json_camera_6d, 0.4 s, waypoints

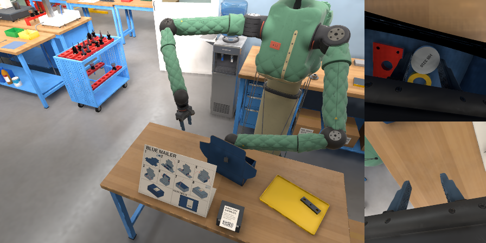R 27 27 1477, 16 81 57, -61 54 -58, 58. L 277 285 1470, -5 83 56, -79 -37 48, 52. Base. Camera 1212, -4 -76 -65
{"right": {"position": [0.027, 0.027, 1.477], "rotation": [0.775, 0.250, -0.580, -0.610, 0.535, -0.584], "gripper": 0.058}, "left": {"position": [0.277, 0.285, 1.470], "rotation": [-0.607, 0.422, -0.673, -0.793, -0.372, 0.482], "gripper": 0.052}, "base": [0.000, 0.000, 0.000]}

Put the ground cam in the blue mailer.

{"right": {"position": [0.027, 0.027, 1.478], "rotation": [0.775, 0.250, -0.581, -0.610, 0.536, -0.584], "gripper": 0.058}, "left": {"position": [0.278, 0.292, 1.476], "rotation": [-0.607, 0.423, -0.673, -0.793, -0.372, 0.482], "gripper": 0.063}, "base": [0.000, 0.000, 0.000]}
